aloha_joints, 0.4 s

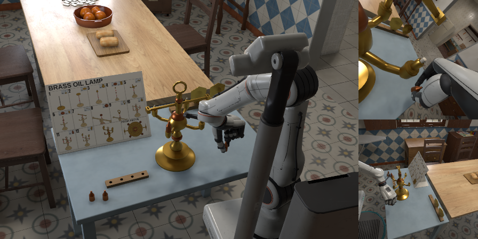R joints -20 0 139 -72 58 90, 457 -1 868, -11 -14 -98, 69 -73 3, 5, tips 22 47 176, 22 84 178, 9 62 94, -14 58 83, -30 58 75. Torso joints 462. Camera -686 578 1975, 75 -24 -62, -27 -96 5
[-0.355, -0.006, 2.424, -1.250, 1.005, 1.567, 0.04, 0.022, 0.047, 0.176, 0.022, 0.084, 0.178, 0.009, 0.062, 0.094, -0.014, 0.058, 0.083, -0.030, 0.058, 0.075, 0.462]

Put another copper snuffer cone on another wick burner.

[-0.411, -0.122, 2.260, -1.153, 1.279, 1.255, 0.00, 0.023, 0.056, 0.173, 0.023, 0.076, 0.175, 0.009, 0.063, 0.090, -0.015, 0.060, 0.080, -0.030, 0.059, 0.072, 0.462]
